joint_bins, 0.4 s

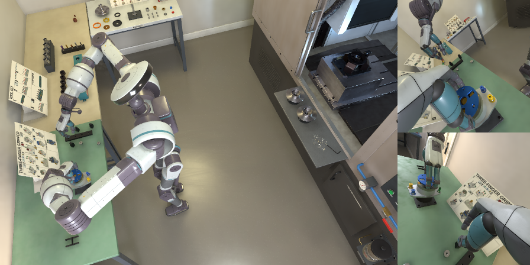R joints 97 74 -108 124 65 -41 26, 543 -270 191, 0 1 -100, 83 56 0, 7, tips 21 38 153, 24 77 155, 9 54 93. L joints 106 38 -123 107 122 -33 -55, 550 30 149, 3 1 -100, 15 99 1, 86, tips 22 -5 153, 30 -111 155, 6 -111 155. Torso joints 568. Base. Camera -76 993 1805, -11 -52 -84, -96 28 -5

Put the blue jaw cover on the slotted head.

128 128 128 128 128 128 128 16 128 128 128 128 128 128 128 128 128 124 128 128 127 126 130 127 153 128 128 128 128 128 128 128 128 128 128 128 128 128
